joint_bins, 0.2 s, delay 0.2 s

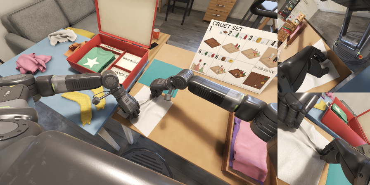R joints 68 17 -90 81 76 -44 -15, 457 69 17, -1 -1 -100, 23 97 -1, 0, tips 14 42 125, 22 52 126, 3 50 127, -13 47 122, -28 49 109. L joints 46 58 -71 114 91 -63 -64, 297 174 15, 1 5 -100, 32 94 5, 28, tips 15 -24 124, 21 -66 125, 4 -69 125, -13 -70 122, -28 -71 110. Torso joints 291. Base. Head 20 54. Camera 80 27 608, 51 20 -84, 34 -94 -1

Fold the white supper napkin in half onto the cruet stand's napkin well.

128 128 128 128 128 128 128 0 128 128 128 128 128 128 128 128 128 128 128 128 128 128 128 127 126 128 131 123 130 137 87 128 128 128 128 127 128 128 127 128 128 128 128 128 128 128 128 128 128 128 128 128
